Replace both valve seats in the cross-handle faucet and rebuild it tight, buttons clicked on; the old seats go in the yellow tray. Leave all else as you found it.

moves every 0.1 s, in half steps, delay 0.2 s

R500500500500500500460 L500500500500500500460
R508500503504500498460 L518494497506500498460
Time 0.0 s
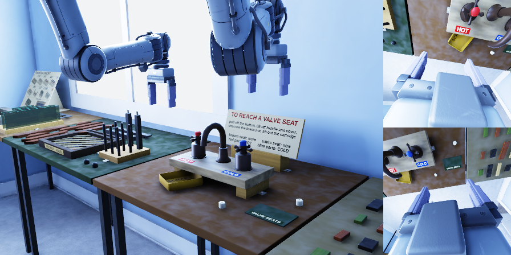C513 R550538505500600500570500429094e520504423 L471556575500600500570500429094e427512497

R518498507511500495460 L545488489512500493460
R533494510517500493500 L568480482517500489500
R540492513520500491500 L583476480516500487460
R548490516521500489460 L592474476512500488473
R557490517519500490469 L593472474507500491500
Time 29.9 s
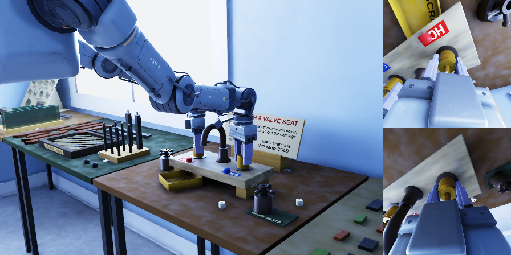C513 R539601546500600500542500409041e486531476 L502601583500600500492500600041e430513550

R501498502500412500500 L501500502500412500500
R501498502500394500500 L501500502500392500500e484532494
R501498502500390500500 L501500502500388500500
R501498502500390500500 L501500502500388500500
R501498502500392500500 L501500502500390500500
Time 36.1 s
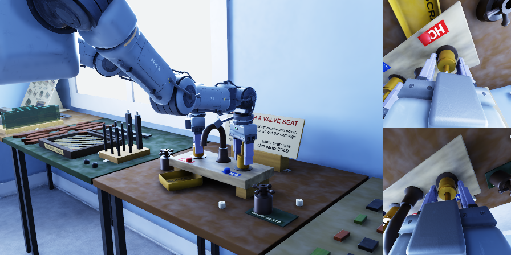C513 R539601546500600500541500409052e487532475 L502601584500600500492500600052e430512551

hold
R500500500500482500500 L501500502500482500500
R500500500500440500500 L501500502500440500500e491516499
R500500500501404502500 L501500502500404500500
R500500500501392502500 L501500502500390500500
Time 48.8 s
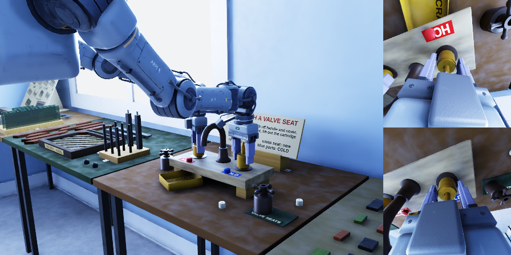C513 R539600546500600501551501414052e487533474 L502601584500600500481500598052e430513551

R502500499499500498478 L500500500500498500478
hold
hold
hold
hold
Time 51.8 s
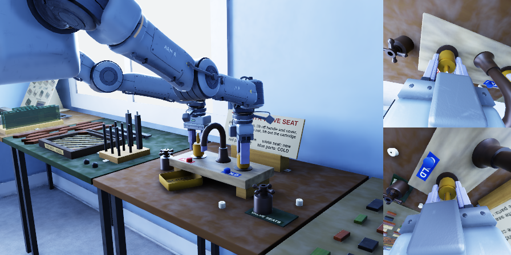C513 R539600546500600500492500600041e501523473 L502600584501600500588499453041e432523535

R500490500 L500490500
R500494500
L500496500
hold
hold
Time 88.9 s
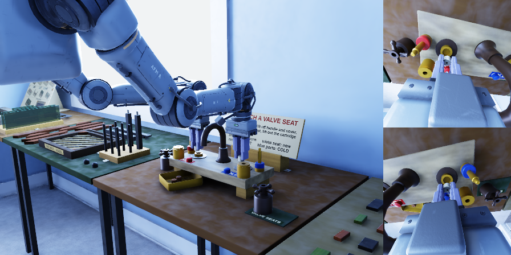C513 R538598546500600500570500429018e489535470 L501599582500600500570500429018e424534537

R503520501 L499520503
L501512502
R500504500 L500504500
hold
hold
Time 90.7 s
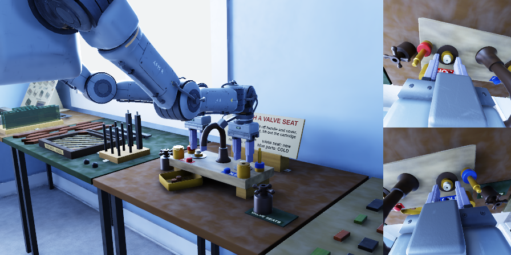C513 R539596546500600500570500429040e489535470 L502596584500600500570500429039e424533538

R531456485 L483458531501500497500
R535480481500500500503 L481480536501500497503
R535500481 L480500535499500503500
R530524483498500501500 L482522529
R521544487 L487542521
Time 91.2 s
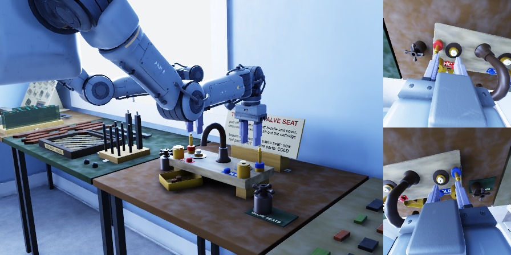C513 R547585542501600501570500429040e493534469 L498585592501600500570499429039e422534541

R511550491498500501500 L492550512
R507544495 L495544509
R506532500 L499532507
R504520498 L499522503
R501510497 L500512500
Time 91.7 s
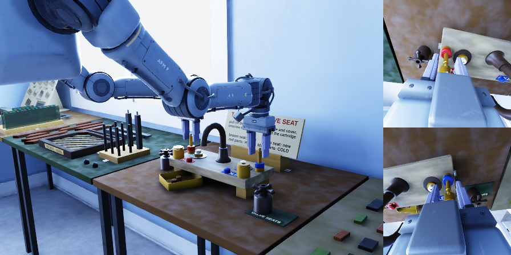C513 R551596539500600500570500429043e495532469 L495596596500600500570500429042e422532543

R502504499
hold
L500500500
hold
hold
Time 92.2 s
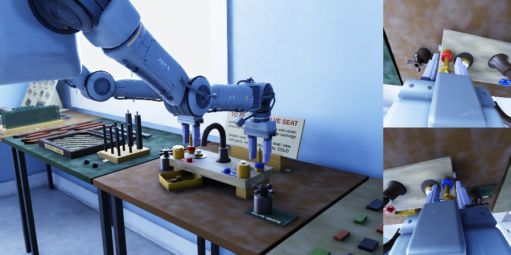C513 R552598539500600500570500429043e496532469 L495598596500600500570500429042e422532543

hold
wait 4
R500518500 L499516498
R500534500 L499532498
R497534499 L499534498
R500524500 L500524500
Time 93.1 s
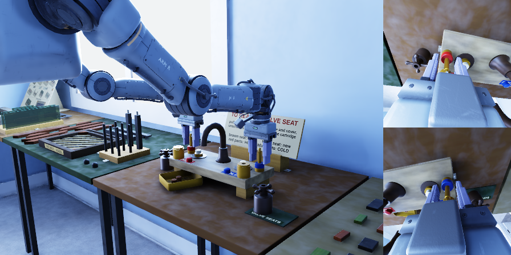C513 R552602539500600500570500429043e496531469 L495601596500600500570500429042e423532544

R500512500
L500502500
R500502500500500500476 L500500500500500500477
hold
R500500500
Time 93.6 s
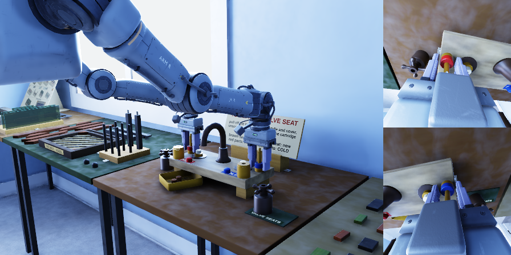C513 R551605539500600500570500429043e496530470 L495605596500600500570500429042e423531544

hold
hold
hold
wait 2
R494482502 L505482496
R486462508 L508462488
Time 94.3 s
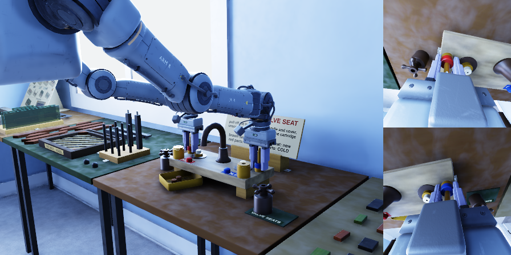C513 R551605539500600500570500429030e496530470 L495605596500600500570500429030e423531544

R472456516 L515454474
R461462521 L519460462
R457478522 L523474456
R463492520 L521492458
R474506515 L517506469
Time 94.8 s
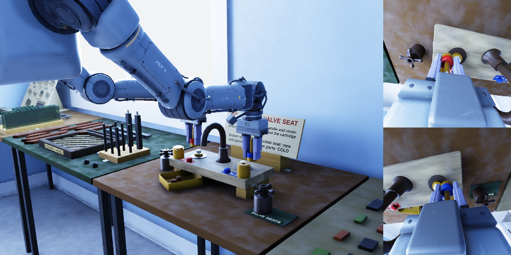C513 R544596543500600500570500429030e491534470 L499595588500600500570500429030e423534539

R482514510 L509514481
R492516506 L505520491
R495518504 L502522495
R498518501 L502518499
R500516500 L500518500
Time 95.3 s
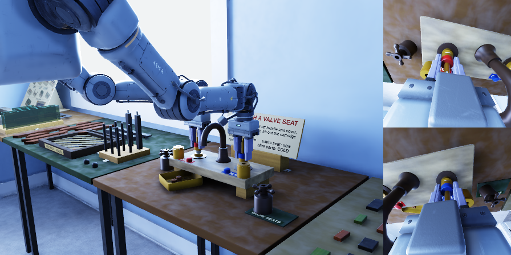C513 R539599546500600500570500429030e489534471 L502599583500600500570500429030e425534537

R500512500 L500510500
hold
hold
L500500500
R500502500500500500512 L500500500500500500512
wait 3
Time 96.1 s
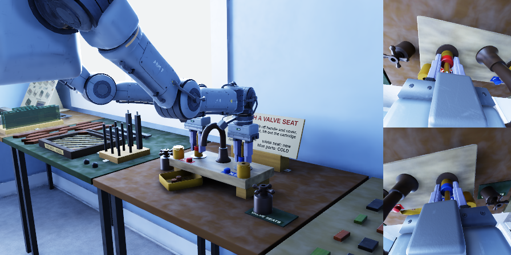C513 R539601546500600500570500429030e489534471 L502601583500600500570500429030e425533537

hold
hold
R500496500 L500498500
R498478496500494500500 L497480499
R495462489500486500512 L490464496500502500512
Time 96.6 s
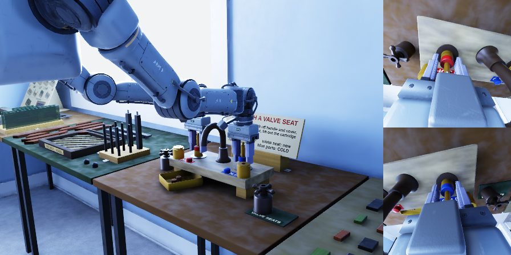C513 R539601546500600500570500429042e489534471 L502601583500600500570500429042e425534537

R490468476502484499500 L476468490501502497500
R485482459504484498500 L460482487
R487494443503482497500 L443494487501500497500
R494498440501482497500 L440498493503500497500
R502500447498486501500 L448502500500500500500
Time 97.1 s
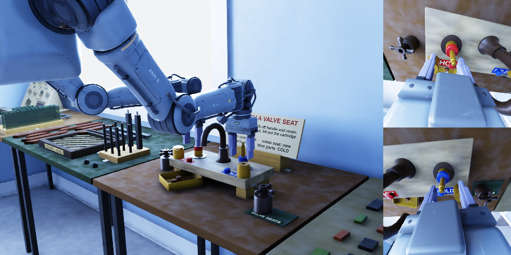C513 R536595537502600502580500440054e484545462 L493594581502600501570499428054e415544533

R505500461497488503500 L458500505497500503500
R507500475497492503500 L473498507498500505500
R503500486496496502500 L484500504
R501500493 L494502502499500503500
hold
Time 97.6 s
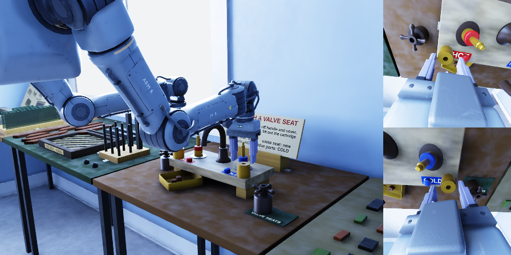C513 R537595528500600501585500448054e482549456 L484594581501600500570500428054e408549532

hold
hold
hold
R500520500500498500500 L500520500500498500500
R500540500 L500538500500494500500
R498540496500498500500 L497540499500494500500
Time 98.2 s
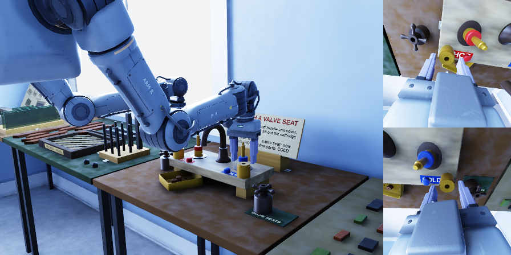C513 R537595528500600500586500448054e482549456 L483595582500600500570500428054e408549532

R499528498500498500500 L500528500500496500500
R501514502 L501514502
hold
R500500500
R499500498500500500476 L500500500500500500476
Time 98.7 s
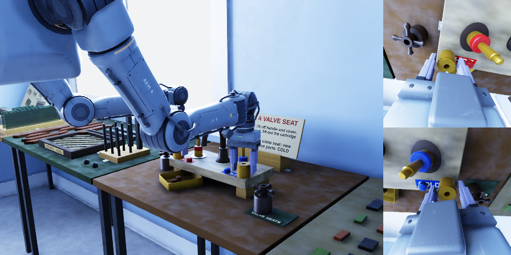C513 R537603527500600500586500450054e483549455 L483603582500600500573500431054e408549532

hold
hold
hold
hold
hold
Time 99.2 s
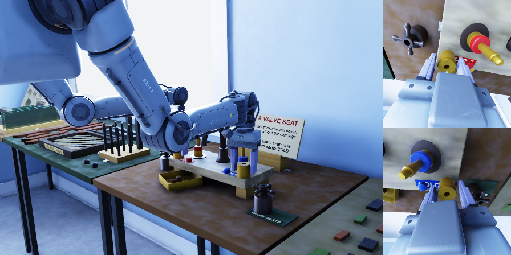C513 R537603527500600500586500450052e483549455 L483603582500600500573500431050e408549532

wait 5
R501500502
hold
Re508496503
R500496500 L500496500
R501478502 L503478501499496498500
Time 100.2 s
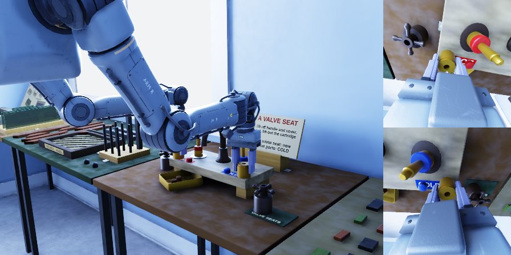C513 R537603527500600500587500450041e483549455 L483603582500600500573500431041e408549532

R501456508502498499500 L507456501501492497500
R505434522507496495500 L521434504504488494500
R506422534511496491500 L535420507508486488500
R506418541517496489500 L542418506510486483500
R506426541517496489500 L542426506509486481500
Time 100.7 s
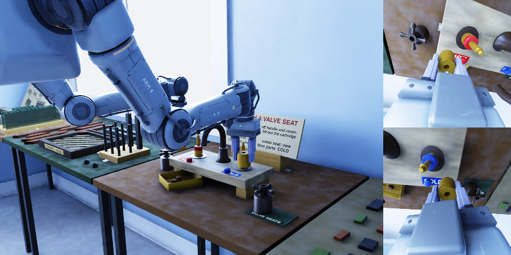C513 R538590532504600505587499452041e483548458 L488589582505600503578498437041e409548533

R504440535508496494500 L538438503504486490500
R503456533498496501500e515464541 L536452502496488502500
R504474535490498507500 L535472505492490512500
R502492532485498511500 L532492504489492515500
R499510524485498511500 L526512500490492513500
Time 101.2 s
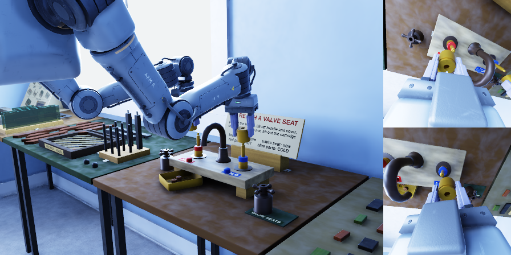C513 R539576541507599510589498454041e484543464 L497575583510599506584495446041e414544535

R499522518490498507500 L517526499493492509500
R500538511495498504500 L508540499496492506500
R500550504 L502550499499492503500
R500546500500498500500 L500548500500492500500
R499534498 L500536500500494500500
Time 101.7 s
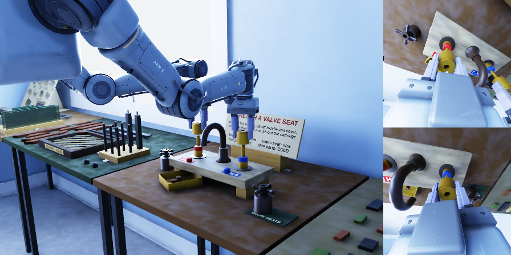C513 R539583546500600500590500456041e491533471 L502583583500600500589500454041e425533538

R503518501 L501518502502496499500
hold
hold
hold
hold
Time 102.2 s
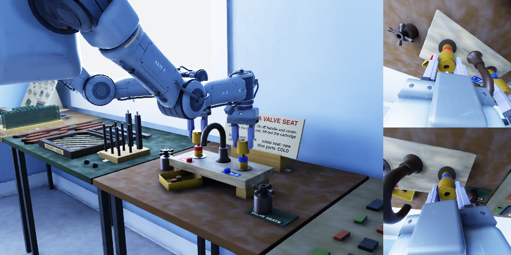C513 R539588546500600500590500457041e492533470 L502588583500600500590500457041e425534537

R501506502 L503506501
R501512502 L503512503
R501518502 L503518501
R501524502 L502524499
R500526500 L500528500
R502526499 L498528501
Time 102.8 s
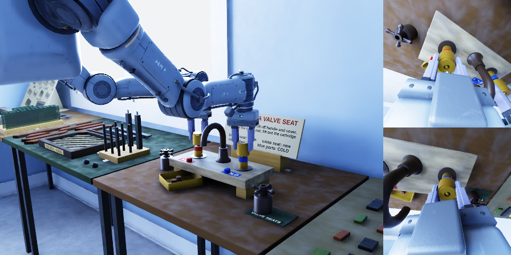C513 R539592546500600500590500457041e492533470 L502591584500600500590500457041e425533537

R501526497505500496500 L498524501505500496500
R498520496509500490500 L497520497509500490500
R495516493511500489500 L495516493511500489500
R494510496509500492500 L496510495509500492500
R500506500506500493500 L502504499506500493500
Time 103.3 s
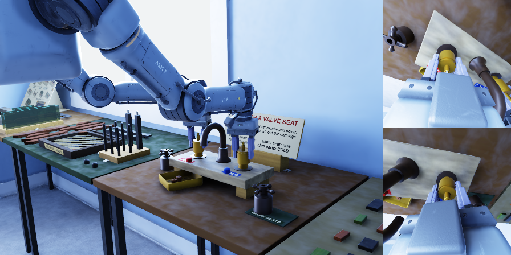C513 R539598545505600504590497457041e491538466 L502598583505600504590498457041e421538534

R503504501 L503504501
R503502501499500503500 L502502504498500501500
R503504503496500506500 L503504503496500506500
R503502503492500508500 L503502503492500508500
R503502503491500508500 L503502503491500508500
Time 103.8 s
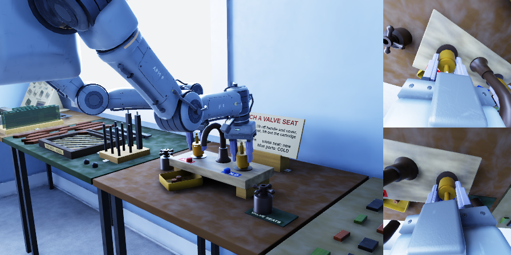C513 R539600545508599508590496457041e490540464 L502600583508599508590496457041e420540533

R503502503492500508500 L503502503492500508500
R503502503493500505500 L501500502494500507500
hold
hold
hold
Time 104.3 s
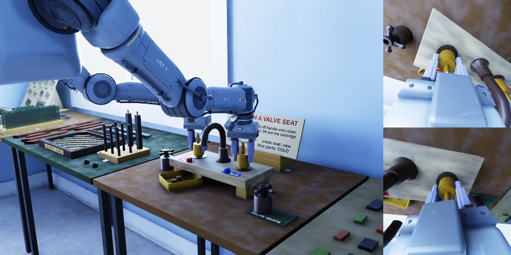C513 R539600546500600500590500457041e493532470 L502600583500600501590500457041e426533536

R500500500498538501500 L503500501498546501500
R500500500498578501500 L502500499498592501500
R498500501500592500500 L502500499500610500500
R498502501500586500511 L502500499500604500500
R500502500498554501500 L502500499500566500500
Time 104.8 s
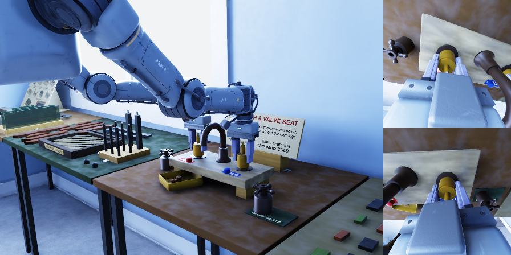C513 R539600546500600500569500427041e491534470 L502600583500600500564500423041e424533538

hold
R500502500500504500500
hold
hold
R500498500500492500500
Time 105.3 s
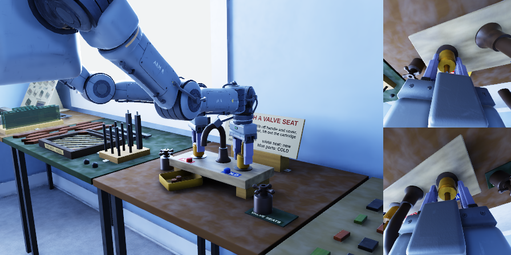C513 R539601546500600500542500409052e490535470 L502600583500600500529500404041e424533540

R500498500500454500500 L500500500
R502500499500412500500
R502500499500394500500e529480501
R500500500498390501500
R503498501500390500500
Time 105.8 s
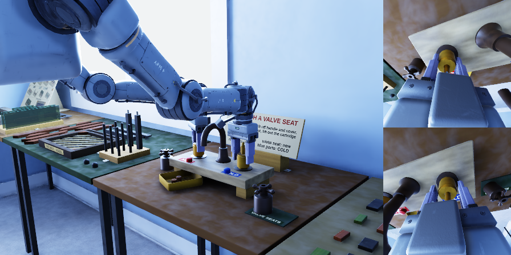C513 R539601546501600500577500436052e493533470 L502600583501600500529500404041e424533540

R501500502501390502500
R500500500499392503500
R500498500500392500500
R499500498500392500500
R499502498500390500500
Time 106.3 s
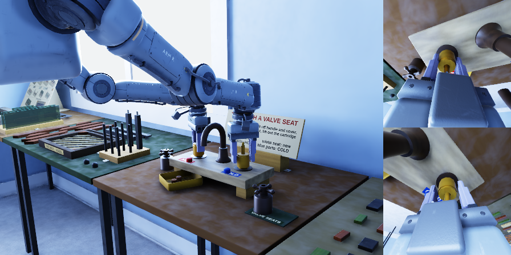C513 R539600546500600500594500535052e501523473 L502600583500600500529500404041e424533540

R501498502500390500500
R500500500498392501500
R500500500500392500500
R500500500500390500500e503484507
R502500499500390500500e501496502
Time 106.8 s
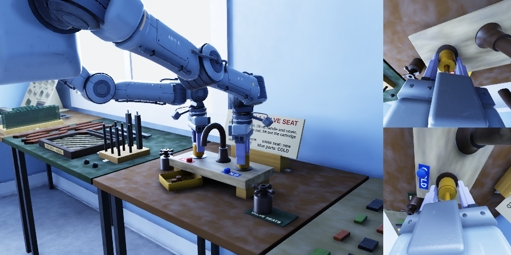C513 R539601546500600500517500599052e504514477 L502600583501600500529500404041e424533540

R501498502501390502500e501496502
R500500500500390500500e500500500
R498500501500390500500e500500500
R499502498500390500500e499504498
R500500500500398500500e500500500
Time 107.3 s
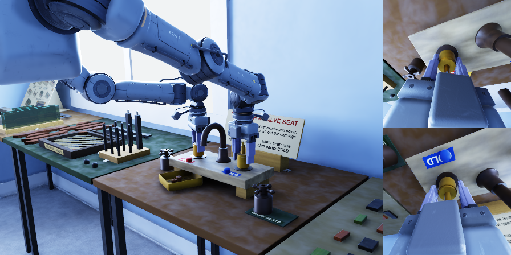C513 R539600546500600500430500572052e504513477 L502600583501600500529500404041e424533540

R500500500500436500500
hold
hold
R500500500500500500478
hold
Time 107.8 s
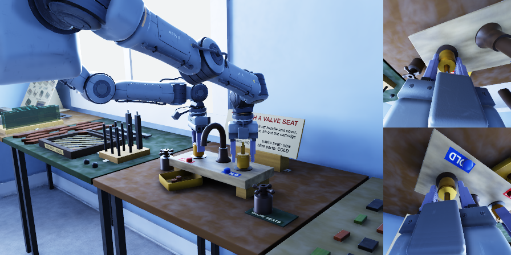C513 R539600546500600500400500510052e504513477 L502600583500600500529500404041e424533540

hold
hold
hold
hold
R500500500500508500500 L499500498500508500500
R500500500500546500500 L500500500500548500500
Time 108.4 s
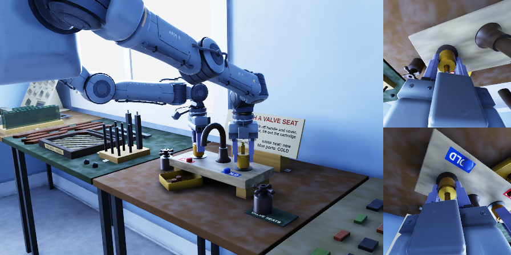C513 R539600546500600500400500510041e504513477 L502600583501600500529500404041e424533540

R500500500500588500500 L502500499501588502500
R500500500500606500500 L502500499501606502500
R498500501500610500500e492532486 L502500499500612500500
R498500501500610500500 L502502499500612500500
R498500501500610500500 L501502497500610500500
